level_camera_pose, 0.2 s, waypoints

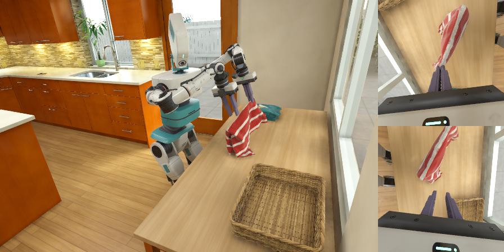R 204 481 1160, 32 95 -1, 77 -27 -58, 30. L 340 478 1338, 30 95 -2, -80 27 54, 3. Base. Camera 1558, -3 42 91, 100 8 0
R551620540532595499577473442030 L585619584530595498420527554003 B500500500

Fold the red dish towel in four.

R550619538535594498574471440034 L587614584530595496415529544006
